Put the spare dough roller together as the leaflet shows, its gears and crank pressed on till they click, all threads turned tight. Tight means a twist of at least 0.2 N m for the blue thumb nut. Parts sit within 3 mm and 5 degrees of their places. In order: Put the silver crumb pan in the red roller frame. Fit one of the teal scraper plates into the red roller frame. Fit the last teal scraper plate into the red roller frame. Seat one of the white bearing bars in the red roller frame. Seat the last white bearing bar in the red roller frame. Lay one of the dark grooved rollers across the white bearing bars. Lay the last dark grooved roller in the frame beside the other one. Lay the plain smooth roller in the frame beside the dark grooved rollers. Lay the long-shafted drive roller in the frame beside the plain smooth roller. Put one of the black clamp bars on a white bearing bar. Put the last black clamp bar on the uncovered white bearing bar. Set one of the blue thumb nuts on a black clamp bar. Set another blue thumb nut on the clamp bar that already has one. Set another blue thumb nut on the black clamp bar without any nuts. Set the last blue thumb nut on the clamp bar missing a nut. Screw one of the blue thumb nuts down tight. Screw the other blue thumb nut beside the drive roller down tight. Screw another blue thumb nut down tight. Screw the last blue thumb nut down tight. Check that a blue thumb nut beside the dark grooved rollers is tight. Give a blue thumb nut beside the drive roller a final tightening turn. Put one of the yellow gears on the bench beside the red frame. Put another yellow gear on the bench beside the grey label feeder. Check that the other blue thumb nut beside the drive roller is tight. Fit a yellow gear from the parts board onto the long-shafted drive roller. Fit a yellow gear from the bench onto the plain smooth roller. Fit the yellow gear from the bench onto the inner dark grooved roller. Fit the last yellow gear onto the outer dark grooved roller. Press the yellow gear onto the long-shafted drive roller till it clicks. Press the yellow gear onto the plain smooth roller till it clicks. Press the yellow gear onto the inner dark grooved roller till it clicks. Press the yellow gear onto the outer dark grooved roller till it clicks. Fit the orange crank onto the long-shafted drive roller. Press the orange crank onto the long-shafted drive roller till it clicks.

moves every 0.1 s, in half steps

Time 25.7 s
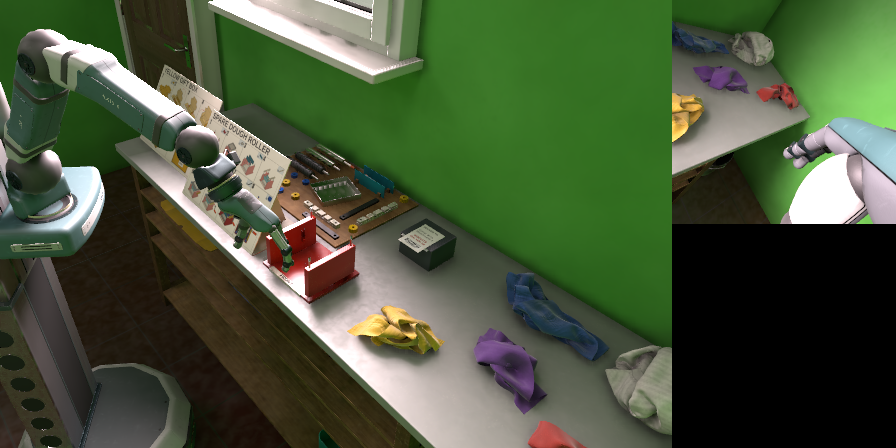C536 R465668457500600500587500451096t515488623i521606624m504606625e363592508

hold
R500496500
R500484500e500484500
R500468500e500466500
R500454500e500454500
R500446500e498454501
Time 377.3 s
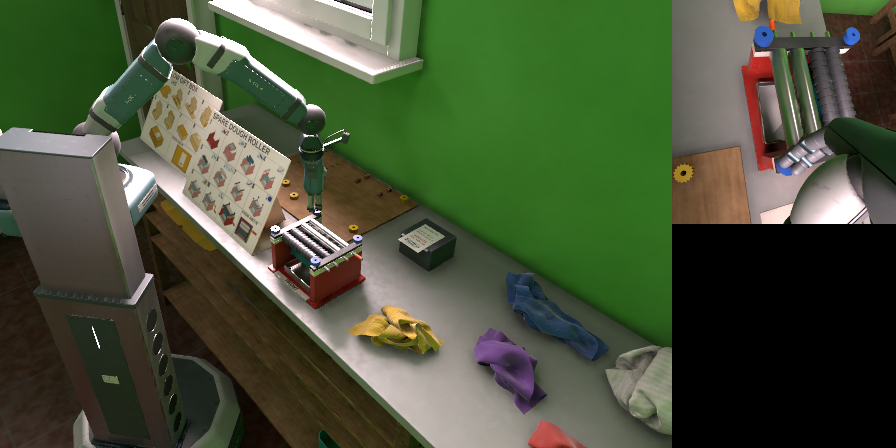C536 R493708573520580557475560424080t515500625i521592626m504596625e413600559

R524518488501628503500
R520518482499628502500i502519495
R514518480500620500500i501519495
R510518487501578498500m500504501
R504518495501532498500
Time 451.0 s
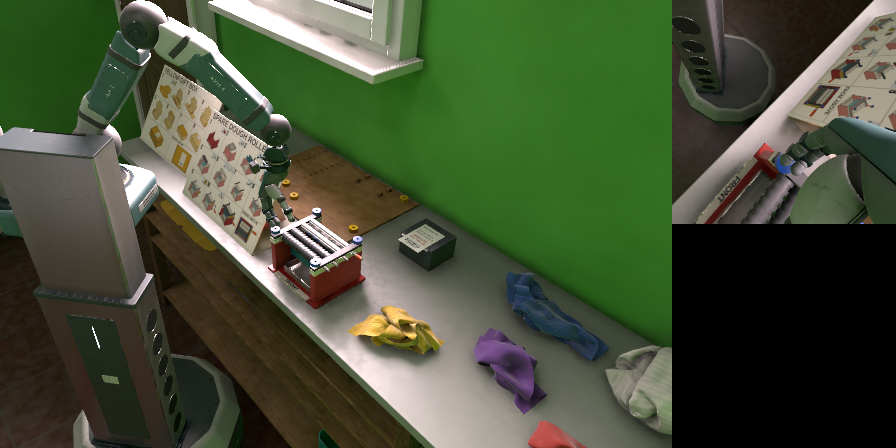C536 R468705536538580454448560561081t515499625i521595626m504595625e398589550

R514504518500382500500
R509504514500424500500
R504502506500470500500
hold
hold
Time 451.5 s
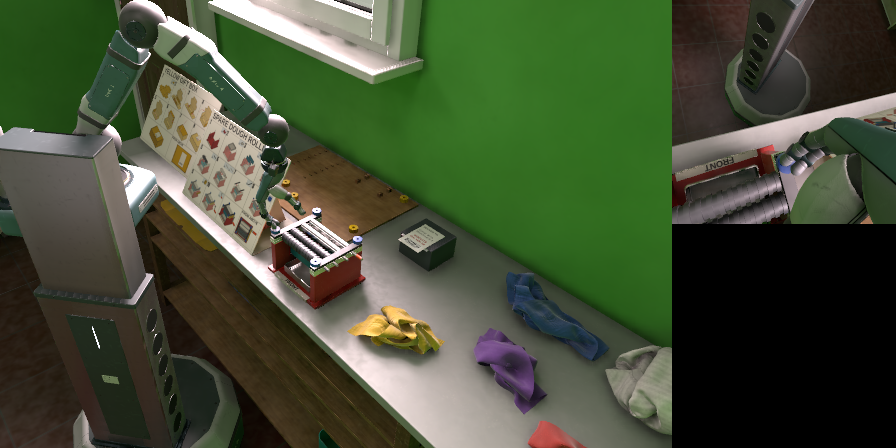C536 R471706539557580482424560524081t515499625i521595626m504595625e398589550

R498510499
R498518499500508500500
R492516493500548500500
R489508485501594498500
R483506483501622498500
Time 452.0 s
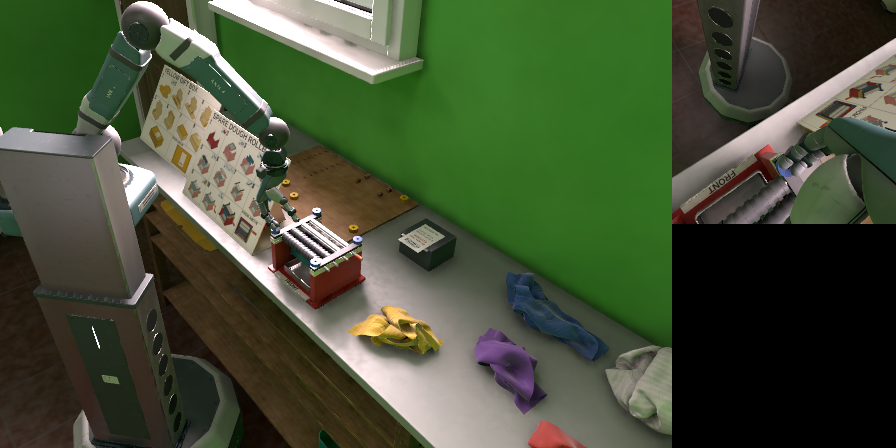C536 R468708537544580459441560554078t515499625i521590626m504594625e399589550

R481506484500628500500i500505499
R478506489500628500500i500506499
R476506495500626500500i500507499m500501501
R474506501501628498500i500508499
R474506505500628500500
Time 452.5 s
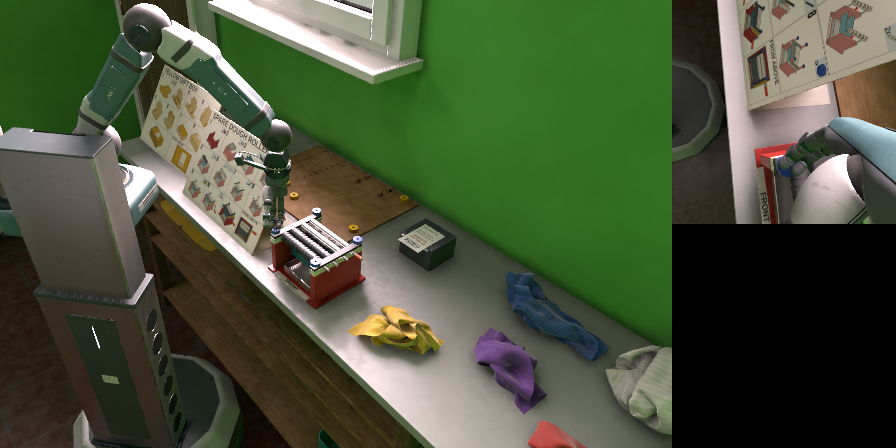C536 R460708535483580442523560576078t515499625i521591626m504594625e400590549

R479506511500628500500i500509499
R481506516500628500500i500509498m500501501
R486506520500628500500i500510498
R489506522500628500500
R495506524500628500500i500510498
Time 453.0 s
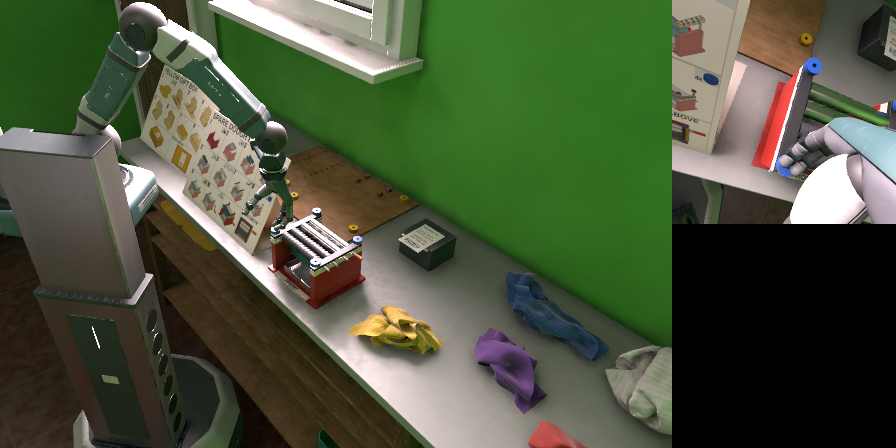C536 R455708542441580490579559513079t515499625i521592625m504594626e399589548

R501506524501628503500
R508506524501628503500i500510498m499502500
R513506522501628503500
R516506519501628503500i501510498
R520506514501628503500m500502500
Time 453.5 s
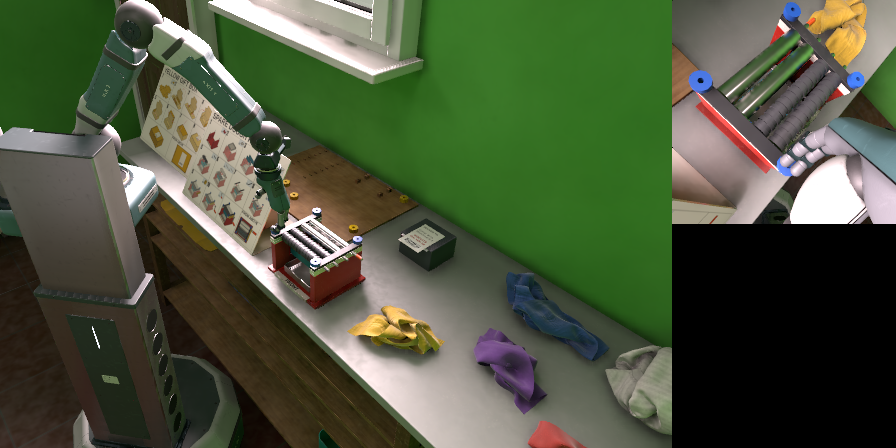C536 R458708549461580545553560440080t515499625i521594625m504595625e397588548

R522506509501628503500i501510499
R525506503502628501500
R525506497500628500500
R524508492501628503500m500501500
R522508487501628503500i501511498
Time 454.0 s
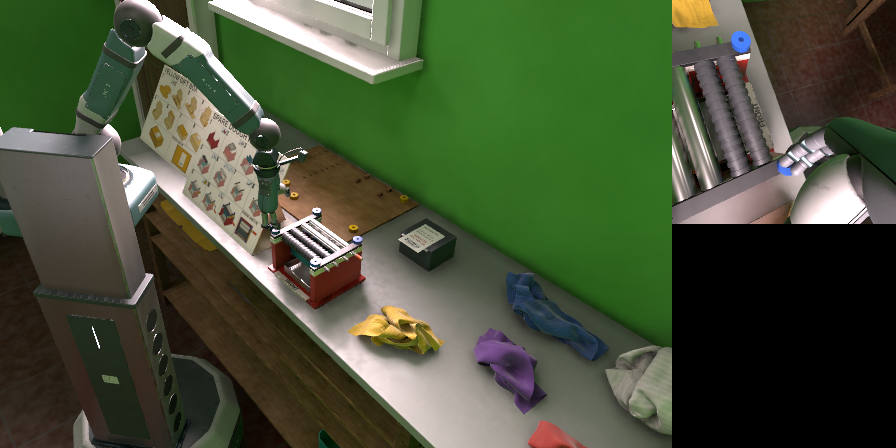C536 R468708549530580553461560430080t515499625i521593626m504595625e396587549

R519508484501628503500
R514508480500628500500i501511497
R509506478500618500500m500499500
R504496484500578500500i500512497
R502486494500524500500
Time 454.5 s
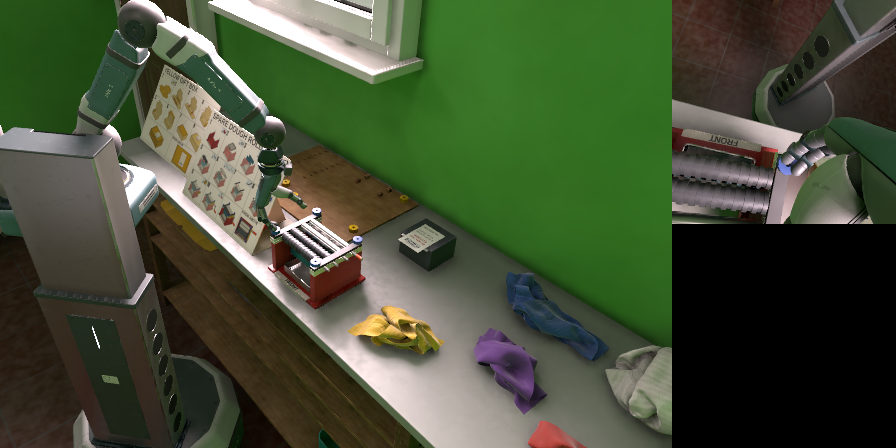C536 R471707543559580510421560487083t515499625i522600624m504595625e397588550

R497486507500458500500i500508498
R493490519500406500500i500498500
R489496522500380500500i500492502
R486500520500374500500i499491502
R481500516500374500500
